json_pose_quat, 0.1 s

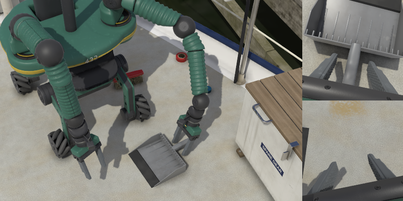R 486 -152 128, 33 9 -94, 27 -96 0, 70. L 507 248 34, -1 -35 -94, -100 3 0, 70. Base. Camera 1563 -564 1736, -58 36 -73, 53 85 0
{"right": {"position": [0.486, -0.152, 0.128], "rotation": [0.022, -0.976, -0.137, -0.171], "gripper": 0.070}, "left": {"position": [0.507, 0.248, 0.034], "rotation": [0.125, 0.687, -0.705, 0.123], "gripper": 0.070}, "base": [0.000, 0.000, 0.000]}

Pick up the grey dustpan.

{"left": {"position": [0.508, 0.246, 0.028], "rotation": [0.123, 0.688, -0.705, 0.123]}}
